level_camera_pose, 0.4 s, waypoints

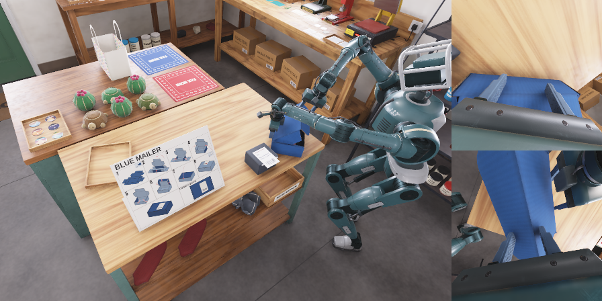R 438 883 1143, -29 95 6, -93 -30 21, 49. L 289 990 1123, 2 96 28, 22 -28 93, 79. Base. Camera 1054, 3 72 69, 100 -4 0
R609721536471595506407470521049 L572747531502596528522472593079 B500500500

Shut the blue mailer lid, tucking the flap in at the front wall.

R607729536459591509411458520049 L573747531502596528522472593079
